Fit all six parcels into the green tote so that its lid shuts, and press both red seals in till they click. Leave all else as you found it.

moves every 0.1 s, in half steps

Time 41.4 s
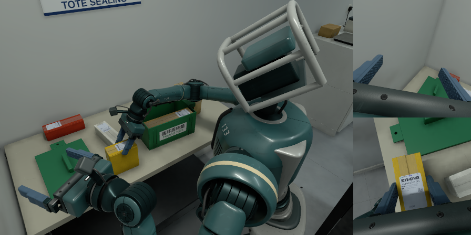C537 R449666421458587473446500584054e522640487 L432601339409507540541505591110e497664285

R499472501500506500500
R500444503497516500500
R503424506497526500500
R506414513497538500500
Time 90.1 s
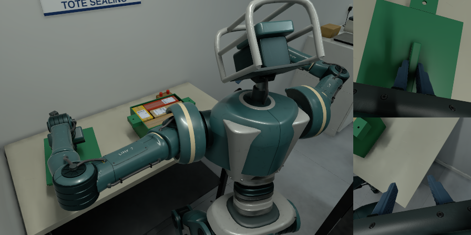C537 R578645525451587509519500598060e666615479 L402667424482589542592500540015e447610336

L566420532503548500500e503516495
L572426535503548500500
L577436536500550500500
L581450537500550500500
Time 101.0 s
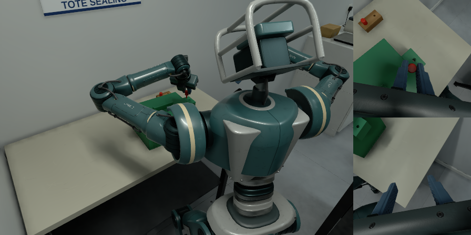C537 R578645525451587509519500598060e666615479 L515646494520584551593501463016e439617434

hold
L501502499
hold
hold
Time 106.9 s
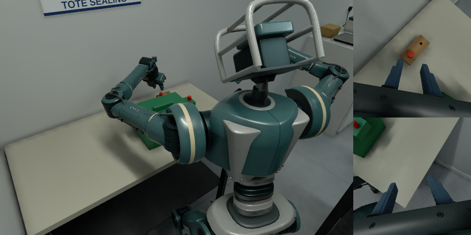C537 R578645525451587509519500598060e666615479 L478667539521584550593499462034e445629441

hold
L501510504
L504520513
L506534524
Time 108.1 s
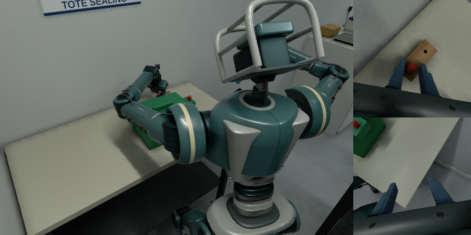C537 R578645525451587509519500598060e666615479 L481682548520584550593500463027e454635448

L500500500500500500473
hold
hold
hold
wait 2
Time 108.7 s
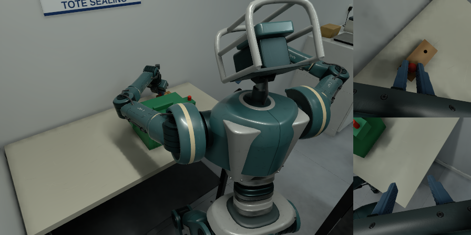C537 R578645525451587509519500598060e666615479 L481682548520584550593500463016e454635448

L500488500
L500474500
L500452500
L499434499
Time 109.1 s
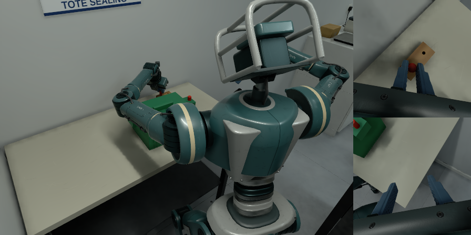C537 R578645525451587509519500598060e666615479 L481676548520584550593500463016e453632448

L496424490500502500500
L493428477
L485442457499504499500
L480452435499508499500
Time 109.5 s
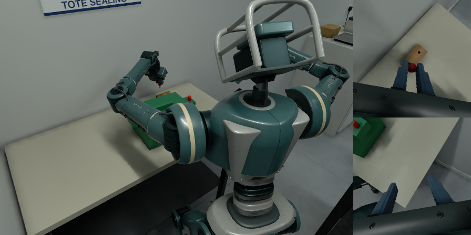C537 R579645525451587509519500598060e666615479 L479661543521584550592500461016e448626445

L473462419499510499500e443484436
L471466411499510499500
L470468406499510499500
L469470405499512499500
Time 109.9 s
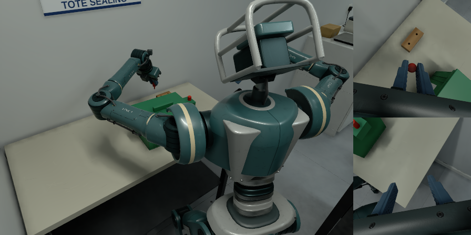C537 R578645525451587509519500598060e666615479 L473652524525584548589500454016e436623429

L470470406499512499500
L470470406497510500500
L470468406500510500500
L469468405500512500500
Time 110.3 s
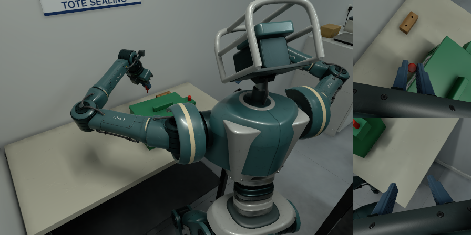C537 R578645525451587509519500598060e666615479 L467645503528584547585501448016e428621411

L470476403499512499500
L470484406499510499500
L469492405499510499500
L470500403499512499500
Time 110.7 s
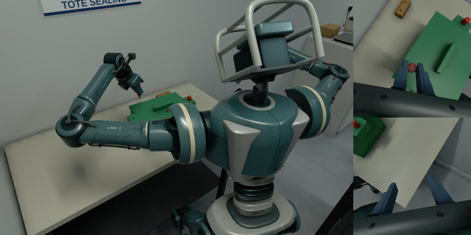C537 R578645525451587509519500598060e666615479 L460641482532584544581500441016e425620390

L470512406499512499500
L468520408499510499500
L472522415499508499500
L477522429500508500500
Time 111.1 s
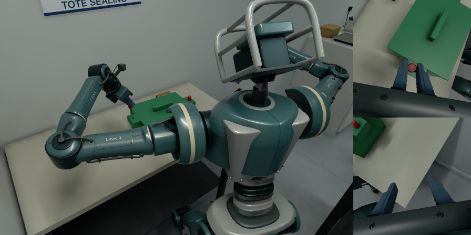C537 R578645525451587509519500598060e666615479 L454644462535584542576500435016e428617368

L486516454500506500500
L490510471499504499500e509502474
L496504487
hold
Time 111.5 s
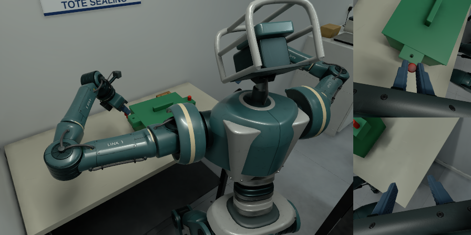C537 R578645525451587509519500598060e666615479 L451646455537584540574500433016e431617360

L500502500
hold
hold
L504502504
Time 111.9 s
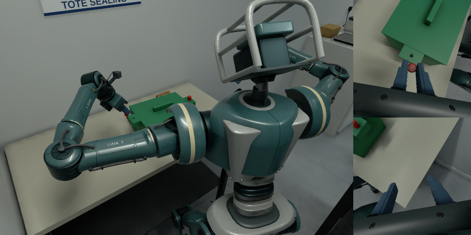C537 R578645525451587509519500598060e666615479 L451647455537584540574500433016e431617360

L508504509
L516508518
L520512525500500503500
L520516525
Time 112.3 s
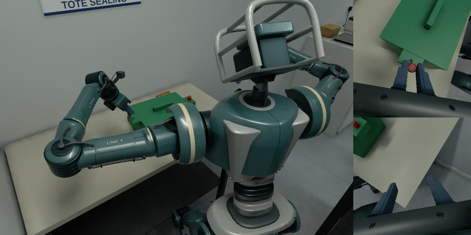C537 R578645525451587509519500598060e665615479 L454648458536584540574500433016e430617364

L517518519
L508520509
L503520503
L500518500
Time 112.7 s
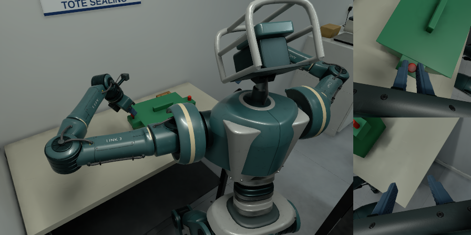C537 R578645525451587509519500598060e665615479 L457653461536584540574500433016e429617366

L500514500
L500508500
hold
hold
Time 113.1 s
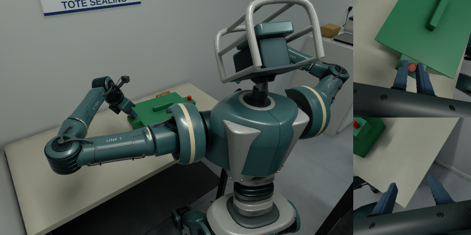C537 R578645525451587509519500598060e665615479 L457655461536584540574500433016e429617366

L500510500
L500518500
L500520500
L500528500
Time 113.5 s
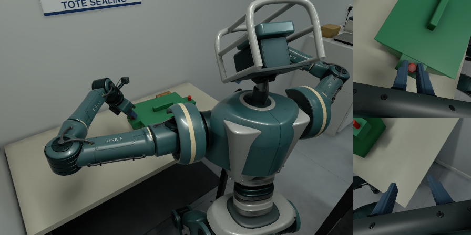C537 R579644525451587509519500598060e665615479 L457655461536584541574501433016e429617365

L500532500
L500534500
L500536500
L500532500
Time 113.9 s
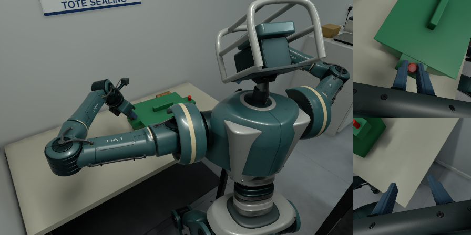C537 R579645525451587509519500598060e666615479 L457656461536583542574502433017e429617364

L500520500
L500510500
L500504500
L500498500
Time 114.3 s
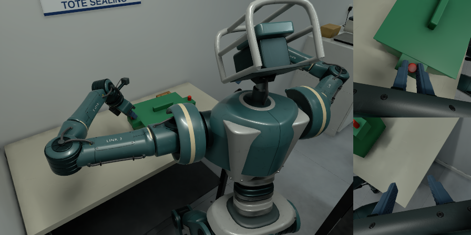C537 R579645525451587509519500598060e666616479 L457656461536584541574501433016e429617365

L500496500
hold
hold
L500500500
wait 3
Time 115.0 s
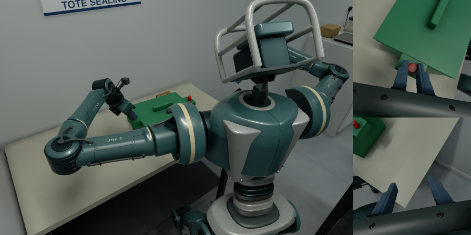C537 R578644525451587509519500598060e665615479 L457656461536584540574501433016e429617365

L500500500500500500518
hold
hold
hold
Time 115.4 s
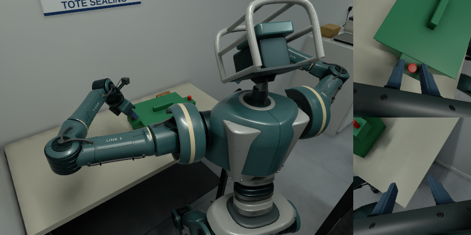C537 R578645525451587509519500598060e665615479 L457656461536584540574501433034e429617365

hold
hold
L499496499500500500516
L495486494
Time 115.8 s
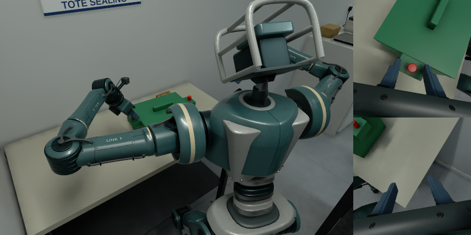C537 R578645525451587509519500598060e665615479 L456655461536584540574501433048e429617365

L489470488
L483452481
L475434474
L471422470
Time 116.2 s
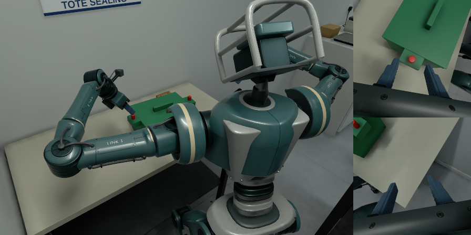C537 R578645525451587509519500598060e666615479 L452643456536584541574501433050e430616362

L473422470
L476430473
L480444480
L487464488
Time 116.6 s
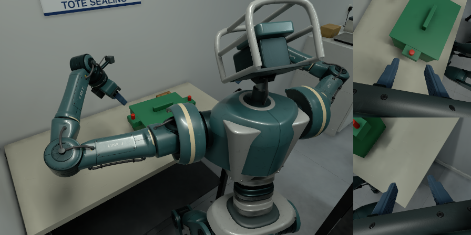C537 R578645525451587509519500598060e666615479 L447629451536584541574501433050e430616362

L493480493
hold
hold
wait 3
L501500501
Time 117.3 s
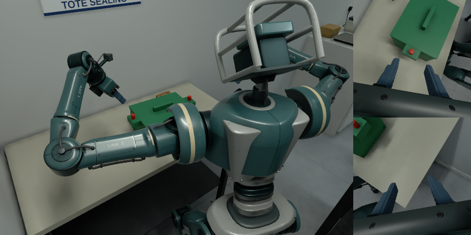C537 R578645525451587509519500598060e666615479 L447628450536584540574501433050e430616362

hold
hold
hold
hold
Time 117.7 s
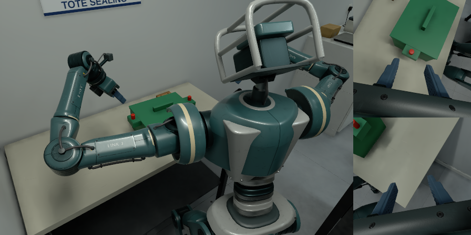C537 R578645525451587509519500598060e665615479 L447628450536584540574501433050e430616362

hold
hold
hold
hold
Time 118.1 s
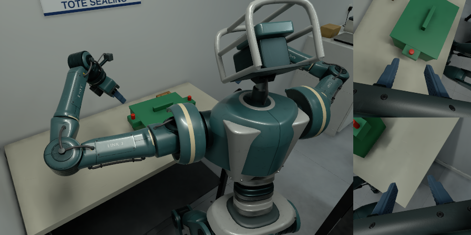C537 R578645525451587509519500598060e665615479 L447628450536584540574501433050e430616362

done
